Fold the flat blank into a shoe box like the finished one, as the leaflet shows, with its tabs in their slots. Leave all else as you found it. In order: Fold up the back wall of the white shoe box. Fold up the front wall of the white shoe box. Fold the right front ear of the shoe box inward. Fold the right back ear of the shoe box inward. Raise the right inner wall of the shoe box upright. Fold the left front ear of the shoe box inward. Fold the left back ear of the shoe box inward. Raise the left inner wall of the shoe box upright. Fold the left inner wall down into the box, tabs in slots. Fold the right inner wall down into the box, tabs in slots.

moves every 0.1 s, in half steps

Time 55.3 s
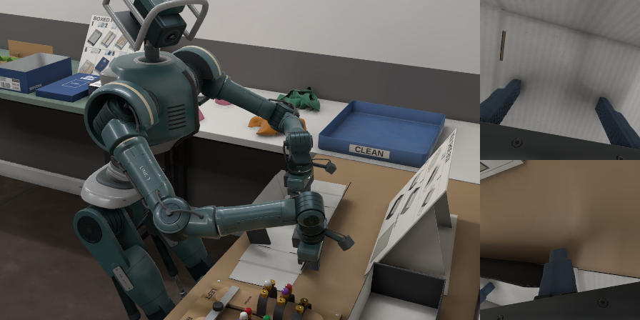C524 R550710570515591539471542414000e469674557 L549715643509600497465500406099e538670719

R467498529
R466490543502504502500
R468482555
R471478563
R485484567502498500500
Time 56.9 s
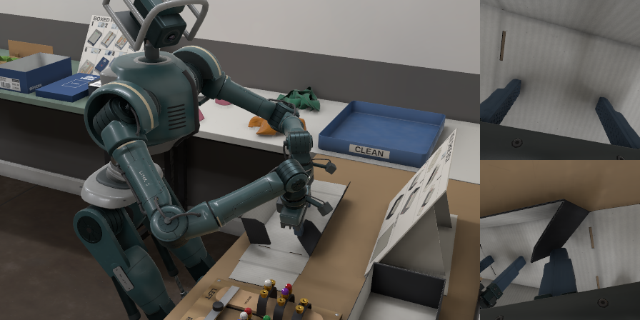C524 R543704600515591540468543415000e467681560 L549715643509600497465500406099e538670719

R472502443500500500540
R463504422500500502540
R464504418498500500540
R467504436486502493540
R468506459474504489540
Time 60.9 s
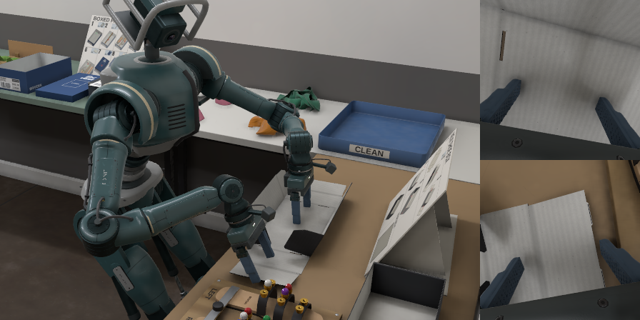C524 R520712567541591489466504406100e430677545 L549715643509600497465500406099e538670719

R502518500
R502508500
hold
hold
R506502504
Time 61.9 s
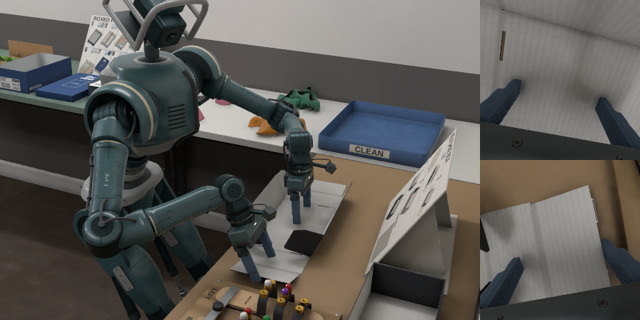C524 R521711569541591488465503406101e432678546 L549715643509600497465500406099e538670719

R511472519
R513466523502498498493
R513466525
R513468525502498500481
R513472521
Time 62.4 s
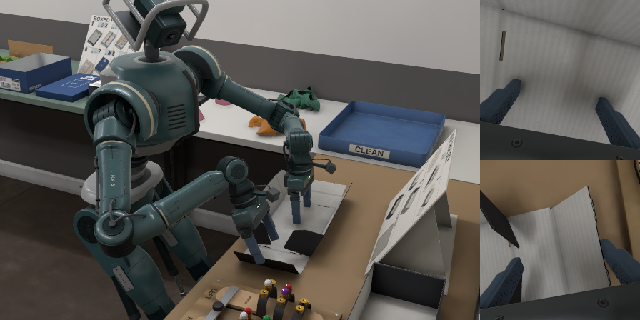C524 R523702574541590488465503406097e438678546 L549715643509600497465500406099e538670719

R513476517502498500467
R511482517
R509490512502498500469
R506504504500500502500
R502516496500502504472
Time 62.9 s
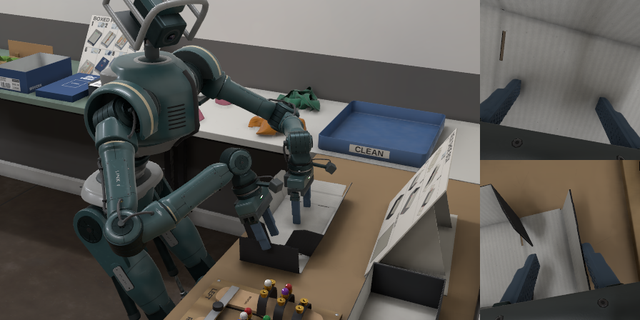C524 R524699577540591488466503406052e443678547 L549715643509600497465500406099e538670719

R500520492500502504500
R500520492500500504475
R500520492500500506500
R500520492498502506479
R500520492498502504500
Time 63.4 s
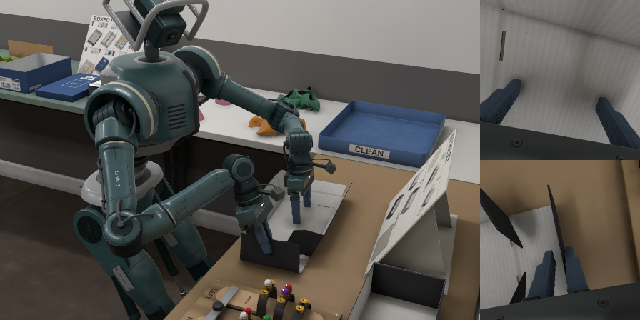C524 R523703575537592487465501407010e442679548 L549715643509600497465500406099e538670719

R500520494500500504500
R502514496500500504500
hold
hold
hold
R502502498500500500497
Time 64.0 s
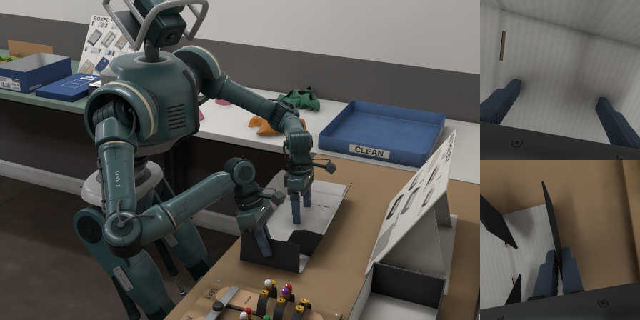C524 R523705575535593487464500407007e442679548 L549715643509600497465500406099e538670719

hold
hold
hold
R502498500
R502488500500500500497
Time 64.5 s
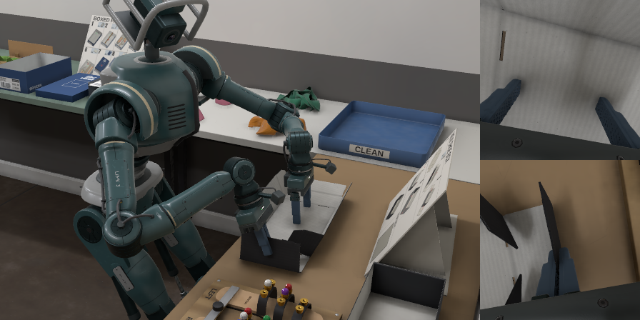C524 R523704575535593487464500407002e442679548 L549715643509600497465500406099e538670719

R504474504
R506462508
R509454518500500502506e534474489
R513452527e543458484
R518454537e552456490
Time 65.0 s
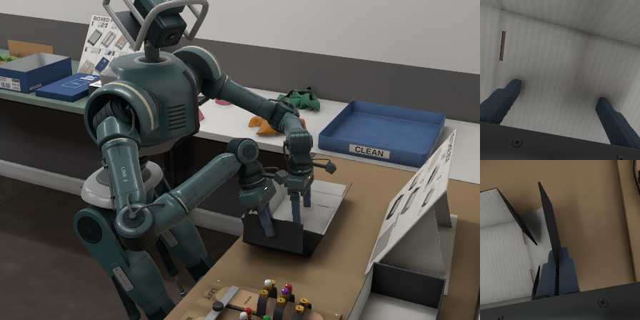C524 R525692580535593486464499407002e450673546 L549715643509600497465500406099e539670719

R524456549496502502500e568456501
R527466559492504504500e581456514
R531478567490506504500e587456524
R529490565488506505500e585458532
R528502557488508505500e575460535
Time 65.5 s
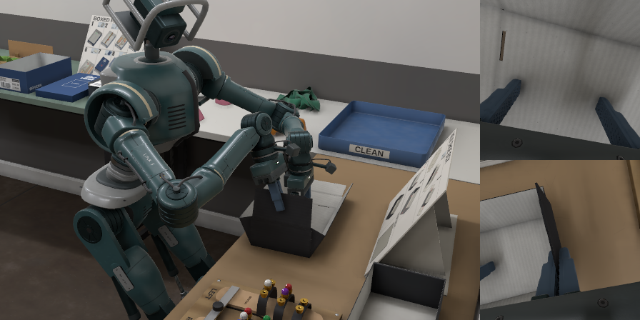C524 R531685597530592475462488408002e472661551 L549715643509600497465500406099e538670719

R522508545490508504500e557466530
R517510529496504502506e533478519
R511508517e514492509
Re504498502
hold
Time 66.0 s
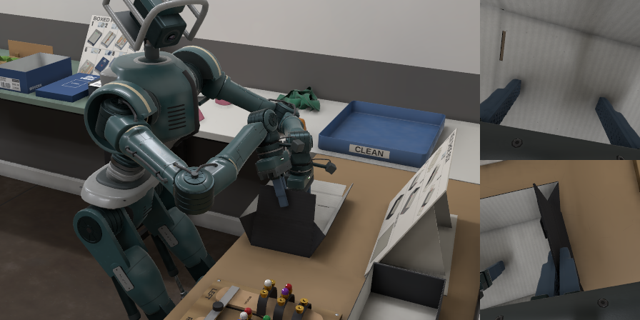C524 R533686603529591471460484410002e480655556 L549715643509600496465500406099e538670719

hold
hold
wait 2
R500498490504502498540e489488485
R495494478508500496540e471472467
R488488463514496495540e446462448
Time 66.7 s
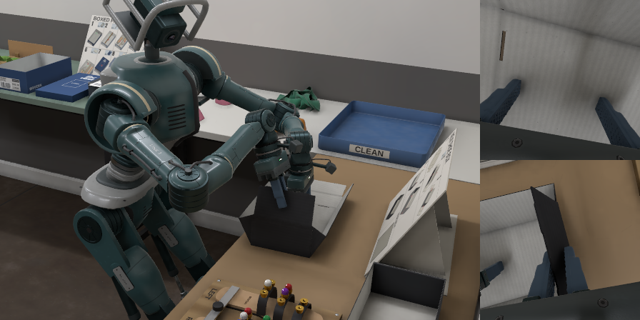C524 R532685600531592475461489409018e477652552 L549715643509600496465500406099e538670719

R482480453520494493540e426468443
R486452459516494495537e442468457
R497432478510496498540 L500530504500500502471
R519458517508498504536 L503508518496500504500
R542504552506500510540 L508480536492500508460
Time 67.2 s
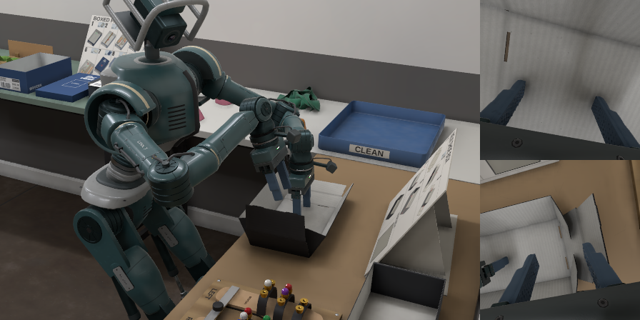C524 R532675596533594488464501407063e469645544 L549715645507600496465498406084e539669721

R551534570503500512534 L512446549483502511460
R549550572503500512532 L512418557481502511460
R536572556504500508500 L503420564481502511460
R526590537502500506500 L495428574481502511460
R513598517 L480448581483502511460
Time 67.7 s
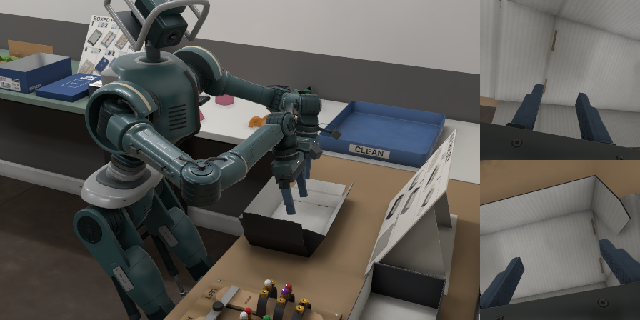C524 R542693611524597490464499407100e483651558 L550695663497598478465479409039e537663743

R502604506 L466462589483500511460
R498598500 L450478586483500511465
R498592498 L436490583483502511500
R498568498 L425502577485502511500
R500544498 L425516567487502511500
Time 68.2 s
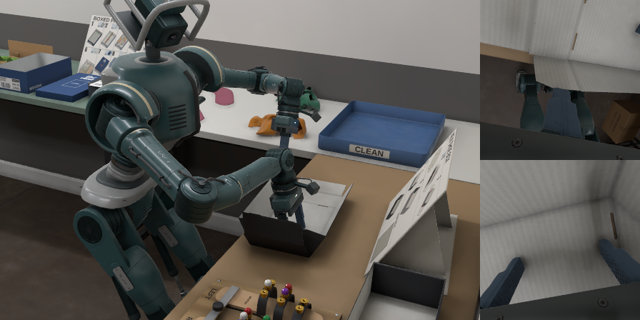C524 R542714612524597491464500407099e480663559 L533691685488592464467462414000e519656773

R500532500 L450552544490502508500
R498538498 L481586519
R498540498500500504500 L500590506
L506570500
L504540498
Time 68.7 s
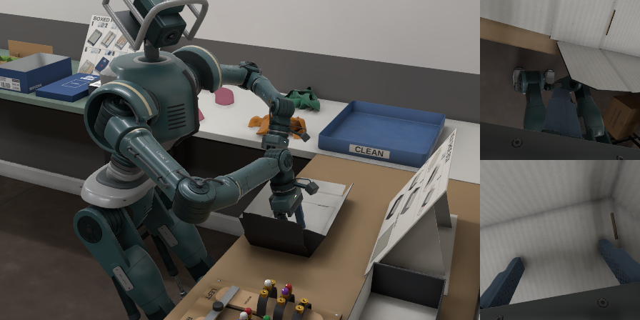C524 R542714612526596491464501407099e480663559 L528710689485591460467458416000e510653781

L504514498
hold
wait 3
L506500498
hold
L506502498
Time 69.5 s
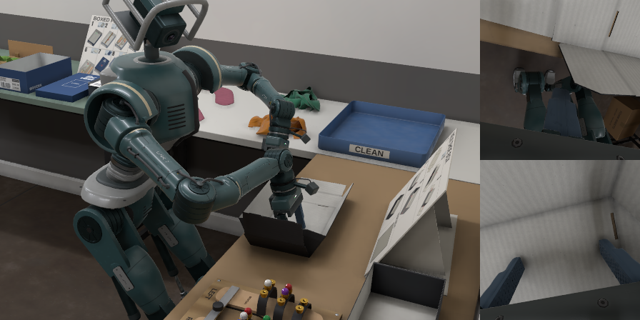C524 R542714612526596491464501407099e480663559 L529710689486591460467458415000e510654781

hold
hold
hold
L520502493
L539502488
L547502482
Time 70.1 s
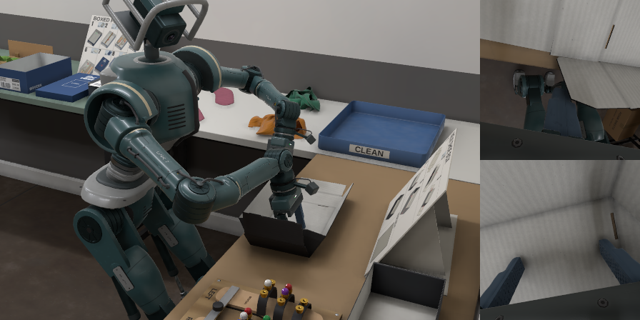C524 R542714612526596491464501407099e480663559 L534710688486591460467458415000e512656779

L547502478
L547496468
L544488456
L540482444
L533480437
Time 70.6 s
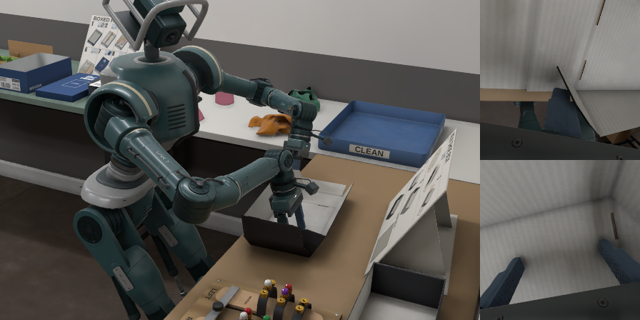C524 R542714612525596491464501407099e480663559 L545707677485591461467458415000e521664768

L521482431
L509488430500498502500
L501496436
L494500444
L490502456
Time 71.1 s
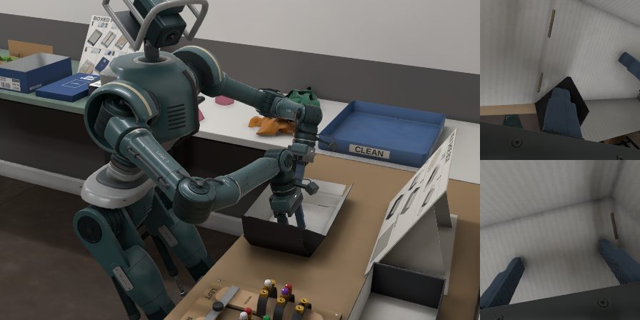C524 R542714612525596491464501407099e480663559 L545704660485591461468458415000e529670752

L487504465
L493504480
L502502496
L517502527
L529504559
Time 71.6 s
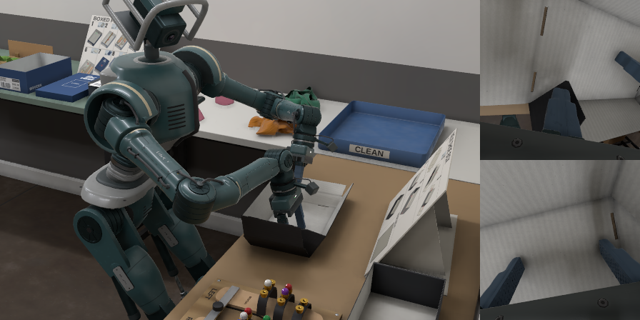C524 R542714612525596491464501407099e480663559 L546704661485591460468458415000e530670750

L539504580
L545500578
L562484541
L580468501
L587460482
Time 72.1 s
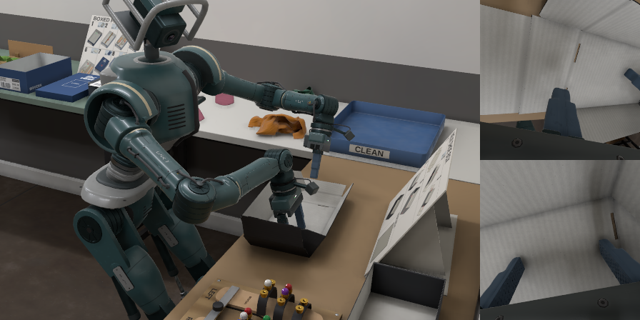C524 R542714612526596491464501407099e480663559 L561699673485590460468457415000e529665757

L589460482
L589468480
L593478476
L593490474
L591502474
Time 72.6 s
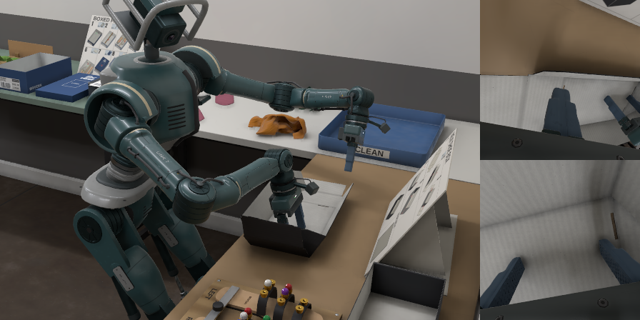C524 R542714612526596491464501407099e480663559 L586692667485590460468457415000e539660740

L575528477
L553556484
L530580493
L506586500
L480566509
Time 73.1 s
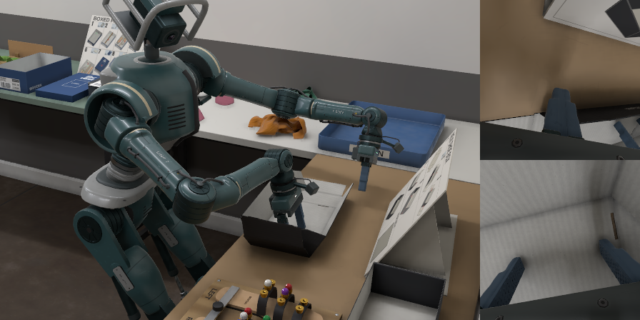C524 R542714612525596491464501407099e480663559 L594708665485590460468457415000e541661729

L463536514
L459516514
L464506510
L458498504
L446490494
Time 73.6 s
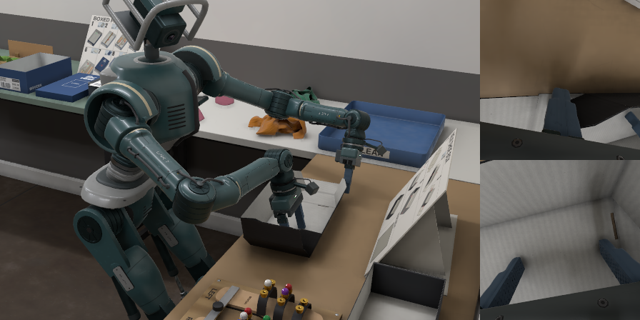C524 R542714612526596491464501407099e480663559 L581709668486591460468458415000e536666740

L439482483
L439480473
L446484462
L452490452
L462496450
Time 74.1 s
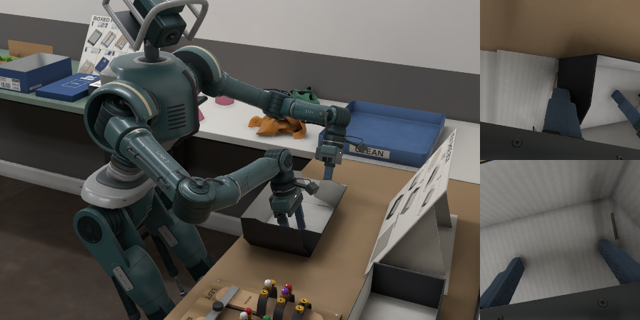C524 R542714612526596491464501407099e480663559 L566704658486591460468458415000e535667743

L472502453
L484504457
L493504466
L499504480
hold
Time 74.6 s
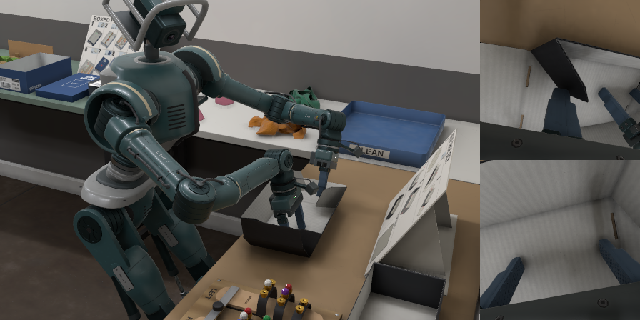C524 R542714612526596491464501407099e480663559 L562704650485591460468458415000e536669737

hold
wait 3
L504506500
hold
L504506498
hold
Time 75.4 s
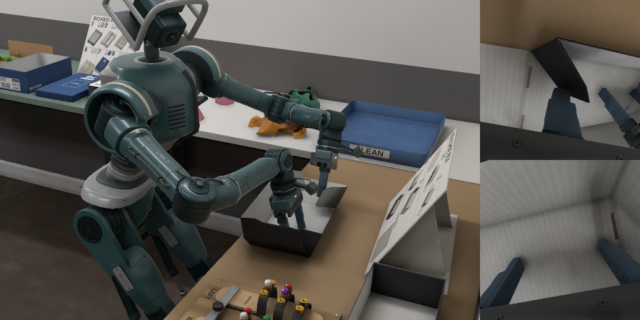C524 R542714612526596491464501407099e480663559 L562704650485591460468458415000e536669737

hold
L513504527500500500540
L522504557500500500540
L529504577500500500540
L530504583502500498540
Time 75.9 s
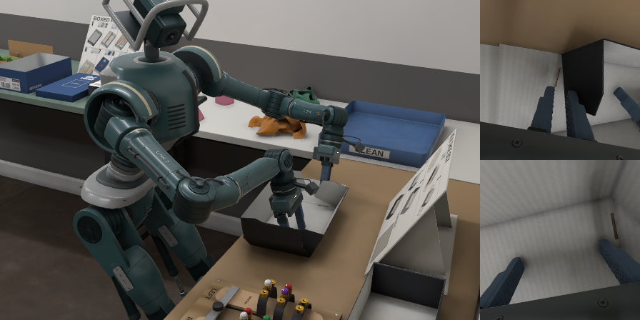C524 R542714612526596491464501407099e480663559 L566705663486591460468458415021e534667745

L521504571507498486540
L508506550511496474540
L500506542511494468540
L500506542513494467540
L500506544513496467540
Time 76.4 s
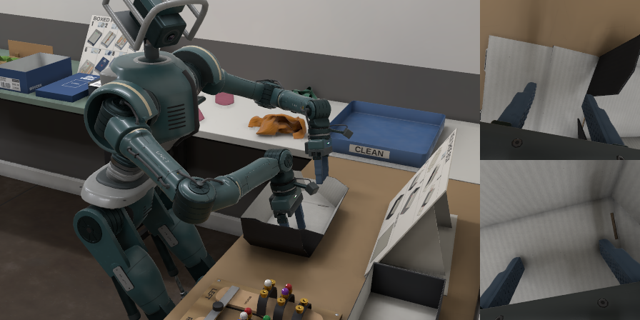C524 R542714612526596491464501407099e480663559 L567705678513595470463477410066e528664760

L500506544513496467539
L500512546513494467500
L502518546511494468500
L504534536507496480500
L507548522504500492500
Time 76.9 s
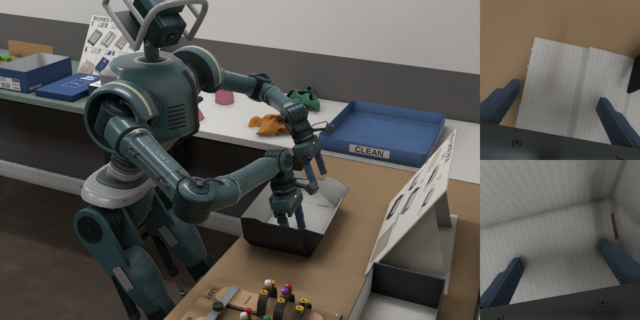C524 R542714612526596491464501407099e480663559 L566710689538590480463495407100e520661770

L508544510502500498500
L506528502
L502514498
hold
hold
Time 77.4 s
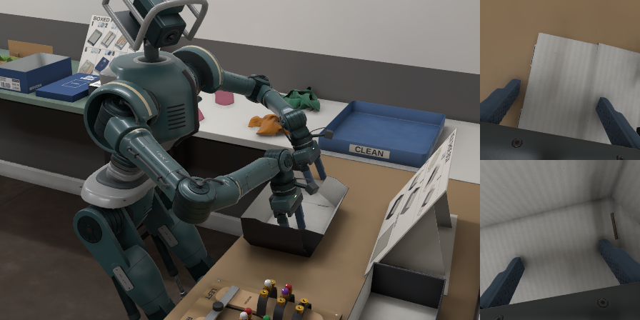C524 R542714612526596491464501407099e480663559 L567714690539590481463497407100e519662771

L500512492
L497512486
L495510480
L493510476
L495508482
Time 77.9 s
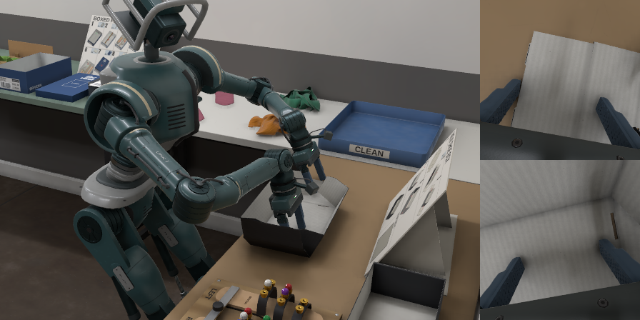C524 R542714612526596491464501407099e480663559 L566714688540590482464498407101e520663769

L497506486
L497502488
L497498488
L497492488
L497486486
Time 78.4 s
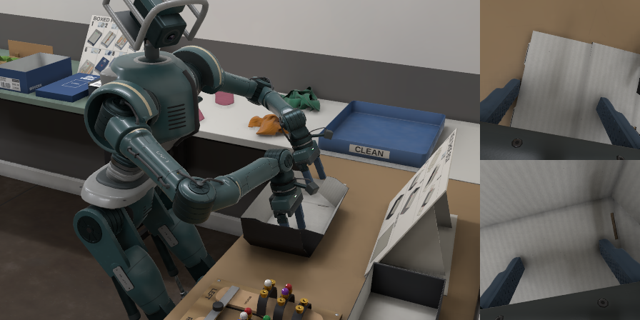C524 R542714612526596491464501407099e480663559 L566713688539590482464497407101e520663769

L497480484
L495474482
L493468478
R498538498 L491466474
L489466468
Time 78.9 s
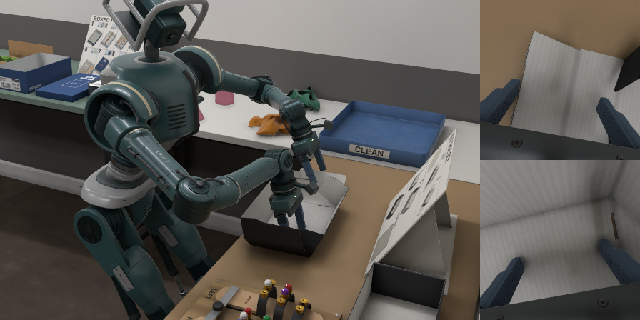C524 R542714612525596491464501407099e480663559 L565704686540590482464498407102e522662767

L489472468
L500504496
L513540529
L515556533
R498538498 L511552519
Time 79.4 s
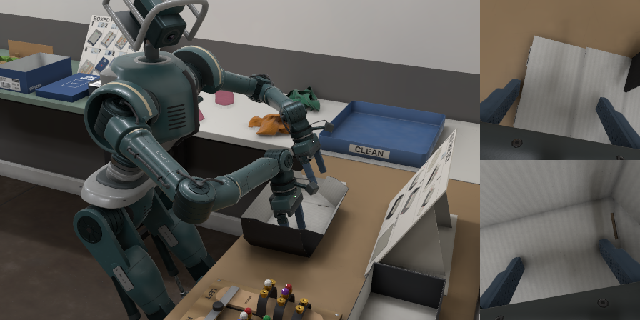C524 R542714612526596491464501407099e480663559 L566709689538590481463496407100e520661770

L506544506
L504532500
L502518496
hold
L502506498
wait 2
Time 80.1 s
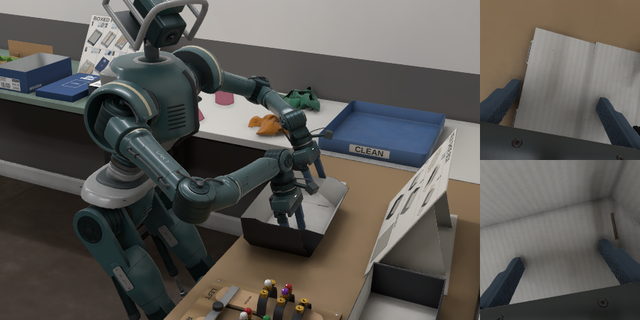C524 R542714612526596491464501407099e480663559 L566714689539590481463496407100e519663770

L502506494
L500504490
L501504486
L499500486
L499486484
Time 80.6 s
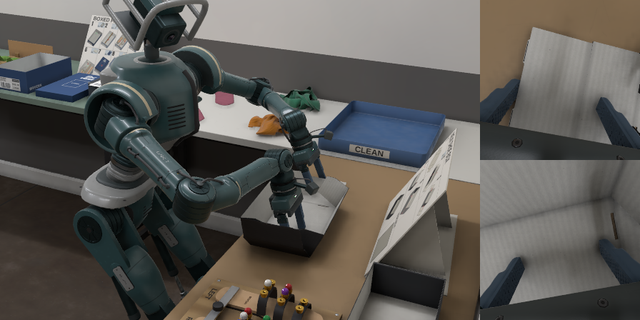C524 R543714612525596491464501407099e480663559 L566714688539590482464497407101e520664769

L497472482
L495466476
L493464472498502502493
L491466470
L491468468496504502484
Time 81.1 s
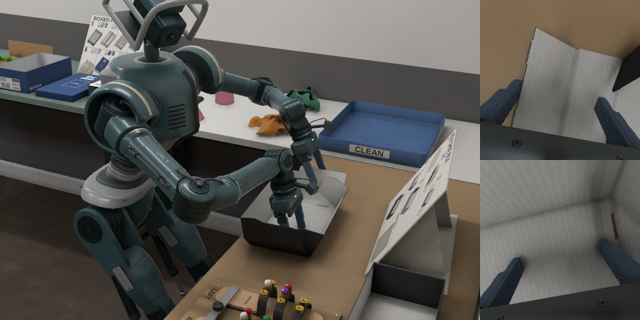C524 R543714612526596491464501407099e480663559 L564704685539590483464498407096e523663766

L493476470
L497478478498502502482e515492489
L497482482
L499490486498500502480
L502504494500500502500
